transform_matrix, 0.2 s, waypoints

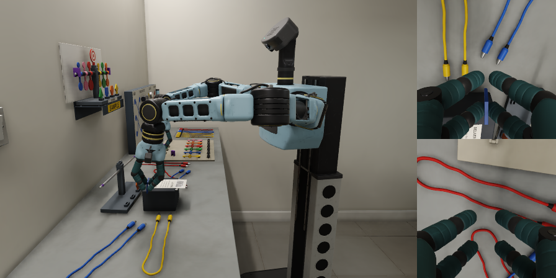R 545 -299 97, 7 5 -100, -100 2 -7, 18, tips 19 -17 131, 19 16 131, -19 16 131, -19 -17 131. L 586 266 140, 16 -8 -98, 98 -7 16, 4, tips 19 10 131, 19 -10 131, -19 -7 130, -19 7 130. Base. Camera 534 1078 470, -15 -96 -24, -99 16 0
right matrix: -0.015 -0.998 0.067 0.545 -0.998 0.019 0.053 -0.299 -0.054 -0.066 -0.996 0.097; gripper: 0.018; thumb: 0.019 -0.017 0.131; index: 0.019 0.016 0.131; middle: -0.019 0.016 0.131; ring: -0.019 -0.017 0.131
left matrix: 0.085 0.984 0.159 0.586 0.994 -0.073 -0.083 0.266 -0.070 0.165 -0.984 0.140; gripper: 0.004; thumb: 0.019 0.010 0.131; index: 0.019 -0.010 0.131; middle: -0.019 -0.007 0.130; ring: -0.019 0.007 0.130
base: 0.000 0.000 0.000

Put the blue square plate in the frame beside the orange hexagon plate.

right matrix: -0.014 -0.998 0.069 0.544 -0.998 0.018 0.054 -0.298 -0.055 -0.068 -0.996 0.099; gripper: 0.017; thumb: 0.019 -0.018 0.131; middle: -0.019 0.017 0.131; ring: -0.019 -0.017 0.132
left matrix: 0.084 0.983 0.161 0.585 0.994 -0.071 -0.083 0.267 -0.070 0.167 -0.984 0.141; gripper: 0.003; middle: -0.019 0.010 0.122; ring: -0.019 -0.011 0.121
base: -0.001 -0.040 -0.092
